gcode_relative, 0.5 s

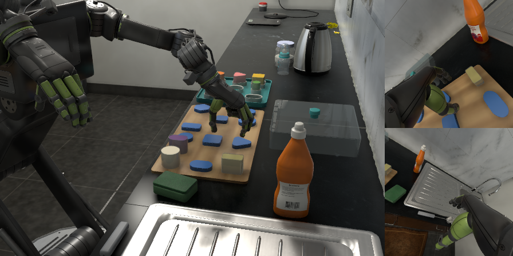R 452 -331 290, 0 0 -100, 100 0 0, 96, tips 15 -12 123, 21 106 124, 4 106 125, -13 107 122, -28 104 102. L 585 115 93, -1 0 -100, -96 -27 1, 63, tips 15 -8 124, 24 -86 125, 6 -86 125, -10 -40 66, -21 -39 59. Base. Camera 1033 -844 602, -46 78 -43, 87 50 -1

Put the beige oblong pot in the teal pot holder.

T1 G91 G1 X0.1 Y-0.4 Z-0.1
T2 G91 G1 X40.3 Y-62.4 Z-8.8 A0.0 B0.0 C0.0 S63.3
